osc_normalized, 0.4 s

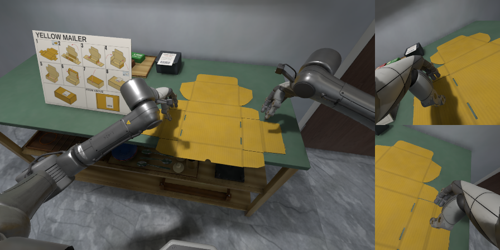R 635 -230 79, -32 32 -89, 91 -18 -38, 41, tips 14 22 134, 25 79 135, 6 79 135, -11 80 131. L 632 133 49, 9 -22 -97, -99 4 -10, 53, tips 13 -16 134, 25 -85 135, 6 -86 135, -11 -86 131. Base. Camera 132 8 562, 64 8 -76, 12 -99 0

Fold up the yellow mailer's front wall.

[-0.053, 0.509, 0.127, 0.236, 0.440, -0.678, 0.30, -0.009, -0.013, -0.002, -0.001, 0.009, -0.001, 0.000, 0.017, -0.001, 0.000, 0.000, 0.000, -0.620, -0.232, 0.151, -0.299, -0.774, 0.036, -0.01, 0.000, 0.000, 0.000, 0.000, 0.000, 0.000, 0.000, 0.000, 0.000, 0.000, 0.000, 0.000, 0.000, 0.000, 0.000]
